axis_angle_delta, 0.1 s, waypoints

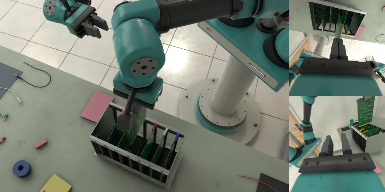R 671 -200 284, -29 95 13, 95 30 -7, 26. L 760 117 347, 5 2 -100, 46 -89 1, 1. Camera 938 375 922, -31 -40 -86, -79 61 0

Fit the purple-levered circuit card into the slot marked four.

right position: 0.1 0.0 0.0; rotation: 0.75 -0.65 0.08 0.5
left position: 0.3 0.0 -0.4; gripper: 0.0
